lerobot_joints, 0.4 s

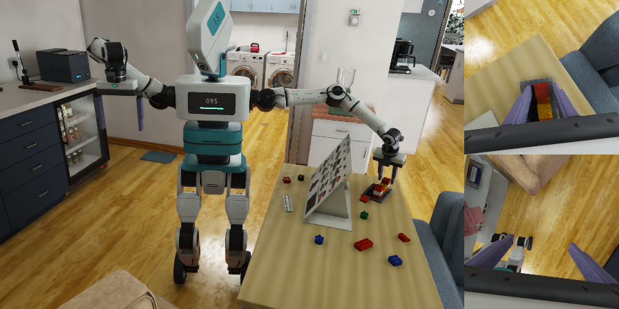R joints -21 135 40 97 -48 94 -147, 407 -303 394, 0 0 -100, 0 -100 0, 128. L joints 30 100 -75 54 -77 62 -82, 113 834 66, -27 22 -94, 63 78 0, 47. Torso joints 347. Base. Camera 1542 114 812, -91 -1 -41, -3 100 3
{"right_j1.pos": -21.2, "right_j2.pos": 135.1, "right_j3.pos": 40.0, "right_j4.pos": 96.9, "right_j5.pos": -47.6, "right_j6.pos": 93.7, "right_j7.pos": -147.4, "right_grip.pos": 100, "left_j1.pos": 29.9, "left_j2.pos": 99.6, "left_j3.pos": -75.3, "left_j4.pos": 54.3, "left_j5.pos": -76.5, "left_j6.pos": 61.9, "left_j7.pos": -81.6, "left_grip.pos": 37, "t1.pos": 347.5, "forward.pos": 0.0, "left.pos": 0.0, "turn_left.pos": 0.0}

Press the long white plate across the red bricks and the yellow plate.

{"right_j1.pos": -21.2, "right_j2.pos": 135.0, "right_j3.pos": 39.9, "right_j4.pos": 96.9, "right_j5.pos": -47.7, "right_j6.pos": 93.7, "right_j7.pos": -147.5, "right_grip.pos": 100, "left_j1.pos": 30.4, "left_j2.pos": 103.6, "left_j3.pos": -72.2, "left_j4.pos": 57.0, "left_j5.pos": -76.7, "left_j6.pos": 65.6, "left_j7.pos": -81.3, "left_grip.pos": 37, "t1.pos": 347.5, "forward.pos": 0.1, "left.pos": -0.1, "turn_left.pos": 0.0}
